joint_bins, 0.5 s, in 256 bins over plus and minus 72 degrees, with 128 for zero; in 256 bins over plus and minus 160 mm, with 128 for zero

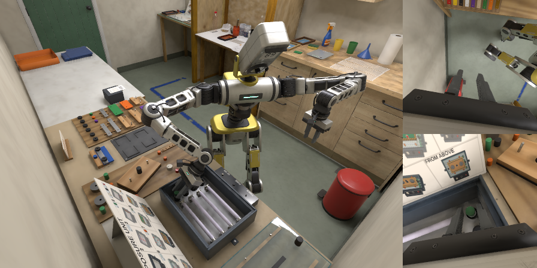R joints 98 61 -121 116 -130 94 132, 420 -401 57, 22 -63 -74, -95 -32 0, 30. L joints 121 64 -104 129 -71 92 -5, 323 231 203, 0 0 -100, -93 -37 0, 32. Torso joints 385. Base. Camera 1036 -410 888, -76 14 -64, 17 99 1

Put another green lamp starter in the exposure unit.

144 143 128 140 128 130 108 82 128 128 128 128 128 128 128 75 128 128 128 128
